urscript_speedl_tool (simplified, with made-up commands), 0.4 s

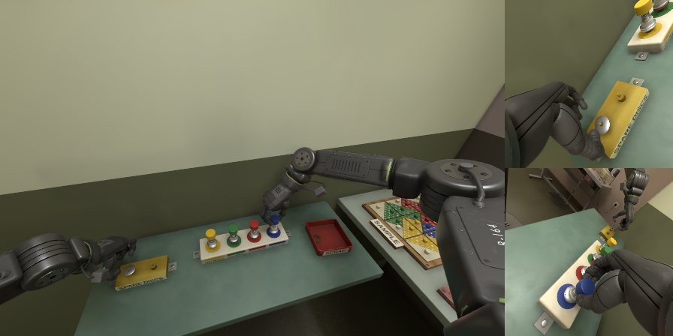R 70 470 412, 1 100 0, -92 1 -38, 21, tips 12 23 104, 20 57 105, 5 56 105, -9 36 47, -18 35 43. L -330 501 288, 0 100 0, -14 0 -99, 23, tips 13 -14 90, 14 -64 92, 5 -37 62, -8 -34 55, -18 -33 50. Base. Camera 1318, 0 56 83, 100 0 0

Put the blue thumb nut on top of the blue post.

right: speedl(in_tool([0.002, 0.000, 0.002, 0.02, 0.00, 1.80]), a=5)
right: rq_move(236)
right: set_thumb([0.000, 0.000, 0.000])
right: set_index([0.000, 0.000, 0.000])
right: set_middle([0.000, 0.000, 0.000])
right: set_ring([0.000, 0.000, 0.000])
right: set_little([0.000, 0.000, 0.000])
left: speedl(in_tool([-0.001, 0.001, 0.000, 0.00, 0.00, 0.00]), a=5)
left: rq_move(180)
left: set_thumb([0.000, 0.000, 0.000])
left: set_index([0.000, 0.000, 0.000])
left: set_middle([0.000, 0.000, 0.000])
left: set_ring([0.000, 0.000, 0.000])
left: set_little([0.000, 0.000, 0.000])
set_base([0.000, 0.000, 0.000])
